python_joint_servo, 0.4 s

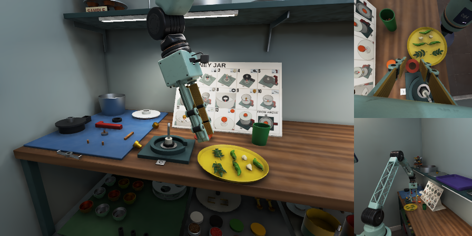R joints 20 40 99 -12 63 156, 646 -288 60, -40 -6 -92, -20 98 2, 49. Torso joints 31. Camera 416 180 266, 55 -78 -30, -81 -58 1
arm.servo_j([0.344, 0.692, 1.720, -0.213, 1.106, 2.725])
arm.gripper.move(0.049)
torso.move(0.031)

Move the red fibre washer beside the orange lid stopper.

arm.servo_j([0.360, 0.677, 1.713, -0.329, 1.052, 2.513])
arm.gripper.move(0.045)
